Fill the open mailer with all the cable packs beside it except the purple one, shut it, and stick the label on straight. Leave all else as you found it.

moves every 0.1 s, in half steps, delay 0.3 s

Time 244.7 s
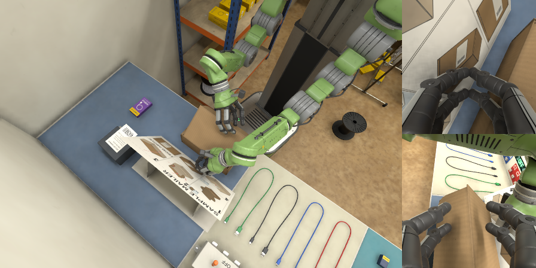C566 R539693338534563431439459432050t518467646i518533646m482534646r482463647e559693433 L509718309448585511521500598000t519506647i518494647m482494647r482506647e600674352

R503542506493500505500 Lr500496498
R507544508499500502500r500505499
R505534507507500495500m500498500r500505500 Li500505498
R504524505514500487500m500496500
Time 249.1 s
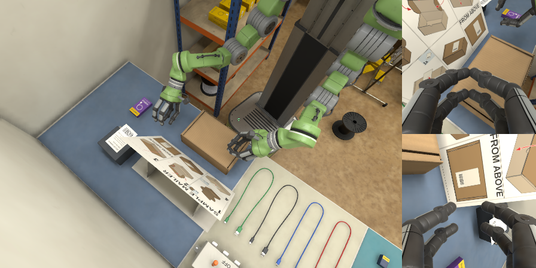C566 R466710356463565433448426457036t518474647i518526646m482526646r482474646e548696440 L537690316430571508511500599000t519507646i518494646m482493646r482506646e625682363

R424520507488510532500
R439526497491508525500
R458528490494506515500
R480520491
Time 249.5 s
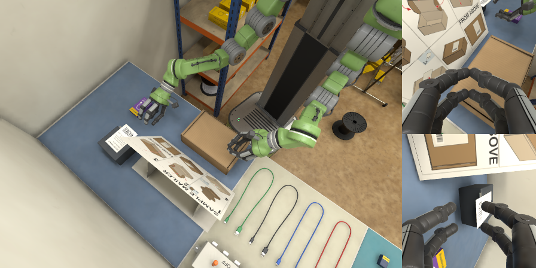C566 R448714358445549432465413466036t518474647i518526646m482526646r482474646e547698442 L537690316430571508511500599000t519507646i518494646m482493646r482506646e625682363

R496506495499502502500
Lt500497499
L502498501
hold
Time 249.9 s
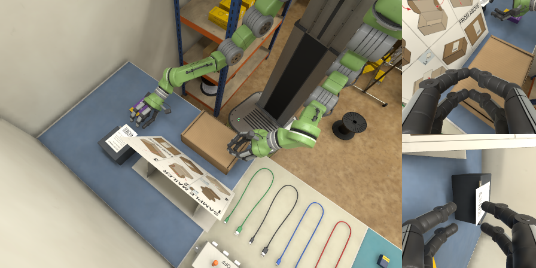C566 R440719356438541433472409470036t518474647i518526646m482526646r482474646e543697440 L537690316430571508511500599000t519507646i518494646m482493646r482506646e625682363

hold
R503500499 L502500501
L503500499
hold
L502498501
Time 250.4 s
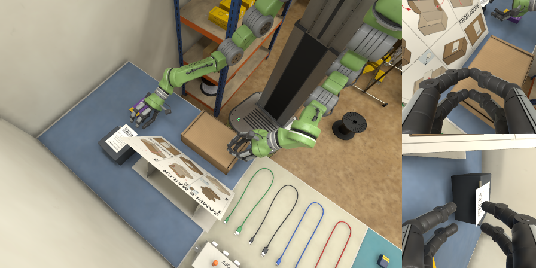C566 R440719356438541433472409470036t518474647i518526646m482526646r482474646e544697440 L537690316430571508511500599000t519507646i518494646m482493646r482506646e625682363

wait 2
R492498491
R481498480 Lt500498499
R477496475
R477498475
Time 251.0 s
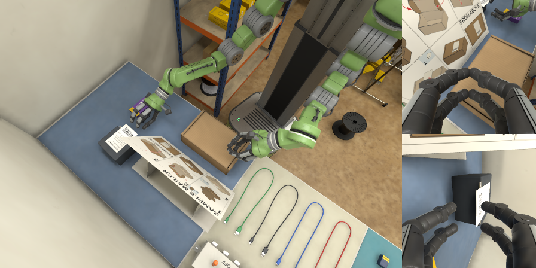C566 R440719356438541433472409470036t518474647i518526646m482526646r482474646e543697439 L537690316430571508511500599000t519507646i518494646m482493646r482506646e625682363

R478498478
R481496480
R489496487
R498496496
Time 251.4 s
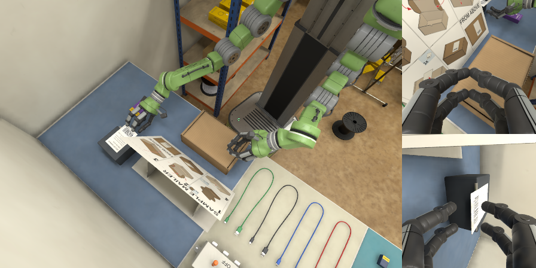C566 R434719350438541433472409470036t518474647i518526646m482526646r482474646e537691435 L537691316430571508511500599000t519507646i518494646m482493646r482506646e625682363

hold
hold
hold
hold
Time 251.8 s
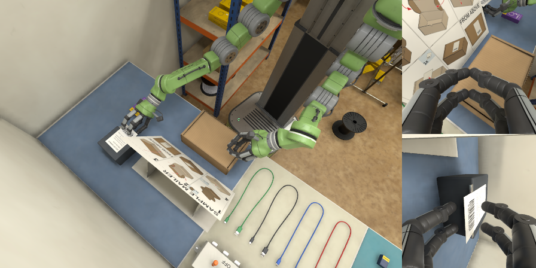C566 R432719348438541433472409470036t518474647i518526646m482526646r482474646e535688433 L537690316430571508511500599000t519507646i518494646m482493646r482506646e625682363

Rt500513501i500493502m500493502r500507502
hold
Rt500514500
Rt500509499i500491500m500490500r500510500
Ri500490499m500489499r500511499
Ri500489498m500489498r500510498
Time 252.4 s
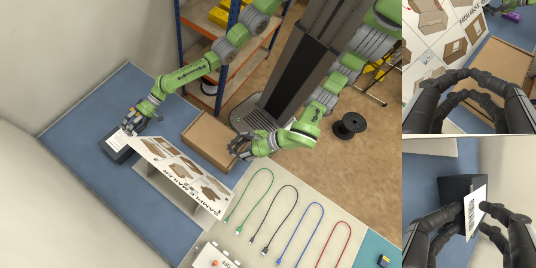C566 R432719348438541433472409470020t518485648i518521648m482521648r482479648e535688433 L537690316430571508511500599000t519507646i518494646m482493646r482506646e625682363

hold
Rm500497499r500503499
hold
Ri500499500
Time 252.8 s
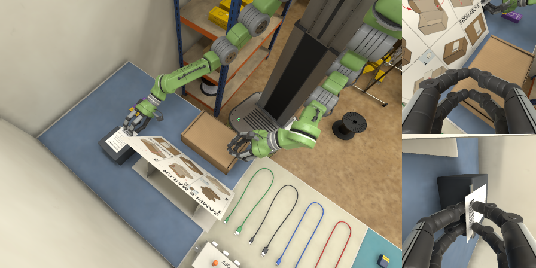C566 R432719348438541433472409470002t518492647i518510647m482509647r482491647e535688433 L537690316430571508511500599000t519507646i518494646m482493646r482506646e625682363

hold
Rm500498499
R503496502
R504484505i500498500m500497499
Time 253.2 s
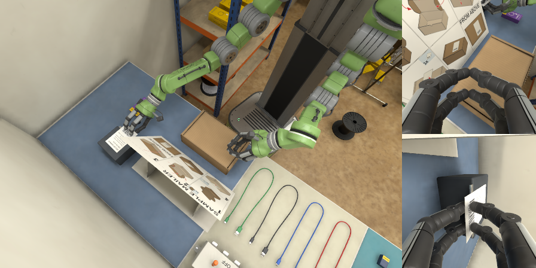C566 R432719348438541433472409470001t518492647i518509647m482509647r482491647e535688433 L537690316430571508511500599000t519507646i518494646m482493646r482506646e625682363

R506470506i500499500
R507460508m500499500
R508460509
R512452511m500501501r500502499
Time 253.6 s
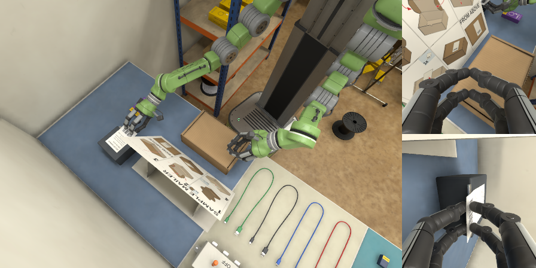C566 R432717348438541433472409470000t518492647i518508647m482507646r482491647e535689433 L537691316430571508511500599000t519507646i518494646m482493646r482506646e625682363

R513450514r500503499
R508464509m500501500r500503499
Rr500503499 Lr500496498
R502498501r500502499
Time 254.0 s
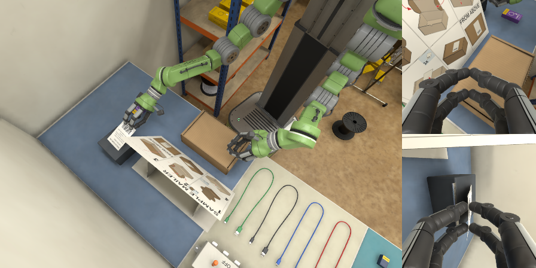C566 R434707350438541433472409470000t518492647i518508647m482507647r482492647e537690435 L537690316430571508511500599000t519507646i518494646m482493646r482506646e625682363

hold
R504494505r500499500
R515474513r500498500 Lr500497499
R533456523m500499499r500497501
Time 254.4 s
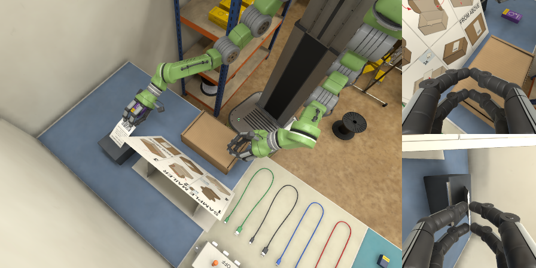C566 R434705351438541433472409470000t518492647i518508647m482508647r482494646e537690435 L537691316430571508511500599000t519507646i518494646m482493646r482506646e625682363

R559456534499498502500r500496501
R580468541m500499500
R594476545497498501500m500501501r500498501
R601478542497498501500r500501501
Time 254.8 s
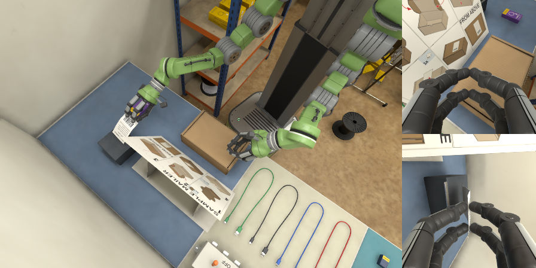C566 R439699354438541433472409470000t518492647i518508647m482508646r482492646e540692437 L537690316430571508511500599000t519507646i518494646m482493646r482506646e625682363

R603484534499496502500r500504500
R605488526499496502500r500507499
R605494514497498501500r500508498
R605498502497498501500r500506497
